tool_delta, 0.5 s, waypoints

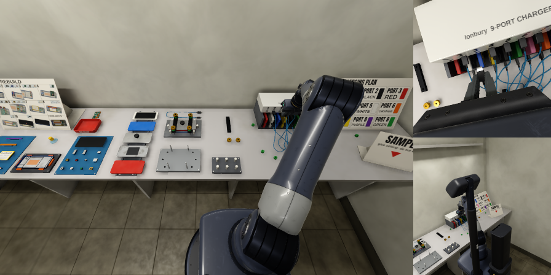R 432 612 639, 1 94 34, 100 0 -1, 15. Base. Head 0 52. Camera 1541, 0 79 61, 100 0 0

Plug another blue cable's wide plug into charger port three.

R508501520500499500485 E499499
